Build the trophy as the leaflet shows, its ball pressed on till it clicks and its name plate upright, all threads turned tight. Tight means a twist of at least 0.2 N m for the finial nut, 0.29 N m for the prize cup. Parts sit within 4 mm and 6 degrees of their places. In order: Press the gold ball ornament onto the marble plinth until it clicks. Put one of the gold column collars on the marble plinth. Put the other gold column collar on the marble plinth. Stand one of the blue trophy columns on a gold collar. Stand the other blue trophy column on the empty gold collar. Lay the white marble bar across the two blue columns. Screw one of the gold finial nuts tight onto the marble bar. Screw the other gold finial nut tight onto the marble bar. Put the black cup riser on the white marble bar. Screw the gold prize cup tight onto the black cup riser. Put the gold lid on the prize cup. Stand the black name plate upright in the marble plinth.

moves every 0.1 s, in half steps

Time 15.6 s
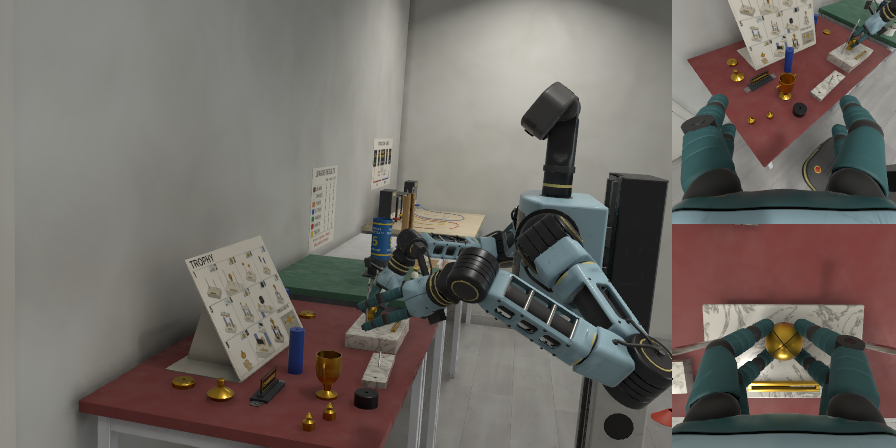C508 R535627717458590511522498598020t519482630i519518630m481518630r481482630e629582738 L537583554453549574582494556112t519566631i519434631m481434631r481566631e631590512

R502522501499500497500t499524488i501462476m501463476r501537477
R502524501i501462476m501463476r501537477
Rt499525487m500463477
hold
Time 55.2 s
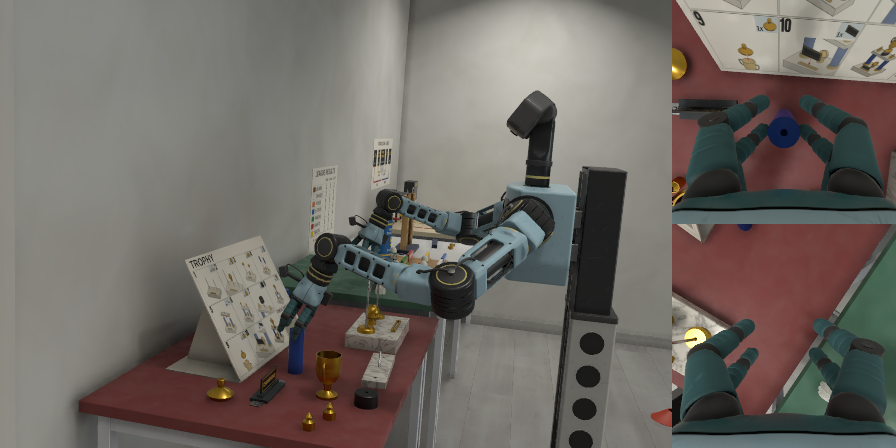C508 R523607777460591489467497594060t519462631i519538631m481538631r481461631e615578806 L484621641460591509522500598029t519523631i519478630m481476631r481524631e569581594

Lt500480492i500530486m500532486r500468486
Lt500484494i500525488
Lt500508504i500487505m500501501r500499501
hold
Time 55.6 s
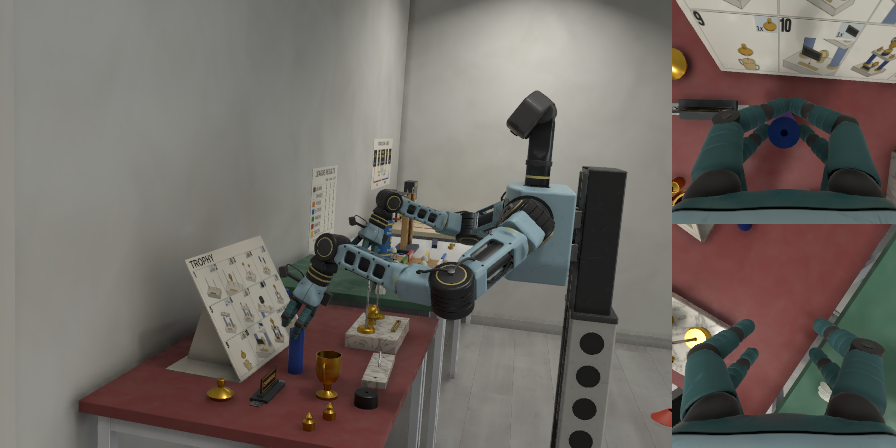C508 R523607777460591489467497594060t519462631i519538631m481538631r481461631e615578806 L484621641460591509522500598000t519511627i519497623m481478630r481523630e569581594

Lm500501501
L500498500r500497500
L500488500m500503500r500496500
L502474501t500501500m500504500
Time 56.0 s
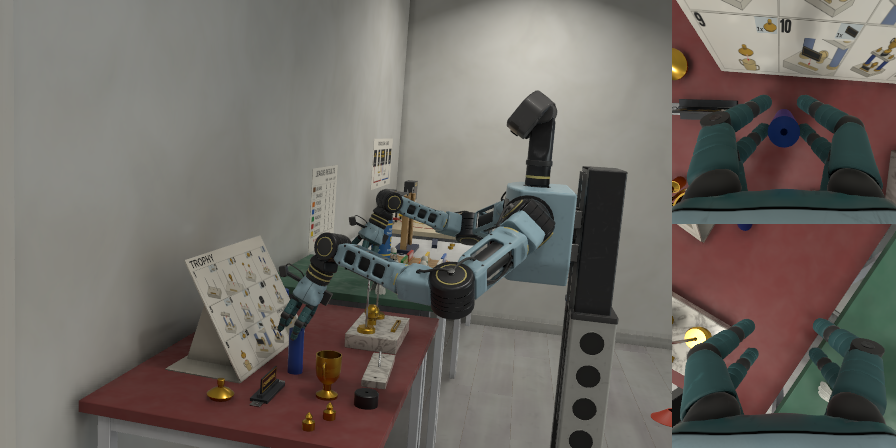C508 R523607777460591489467497594060t519462631i519538631m481538631r481461631e615578806 L484621641460591509522500598025t519521631i519479630m481476632r481524632e569581594

L505454508500504500500r500495500
L510438518500512500500m500505499r500495499
L521426541500518500500
L532420567500524500500m500506499e474492526
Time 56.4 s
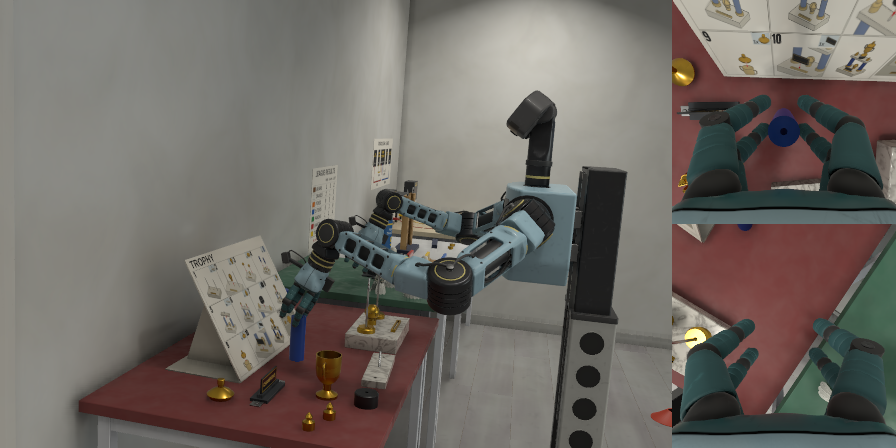C508 R523607777460591489467497594060t519462631i519538631m481538631r481461631e615578806 L485611644461591511527500596027t519522631i519479631m481476632r481523632e568578594

L541420589500526500500m500506498r500494498
L546424600501524498500
L549430603501522498500m500507498
L551434604501522498500r500493498
